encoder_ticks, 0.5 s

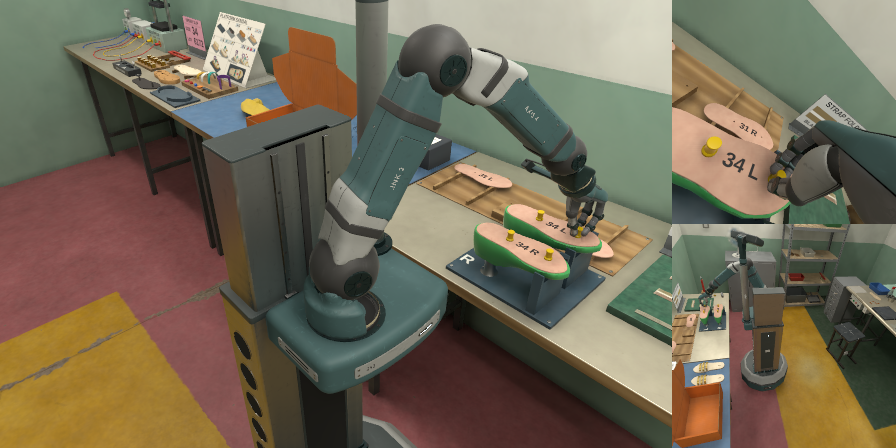R joints -74 19 112 12 0, 200 533 133, 0 0 -100, 28 96 0, 4, tips 16 37 124, 24 55 125, 6 57 126. Torso joints 540. Base. Camera 558 -409 748, -65 52 -55, 64 77 -4
1209,2266,3325,2181,2050,4,16,37,124,24,55,125,6,57,126,540,0,0,2048

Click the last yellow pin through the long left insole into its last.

1209,2275,3325,2172,2050,0,16,49,120,23,49,123,6,50,123,540,0,0,2048
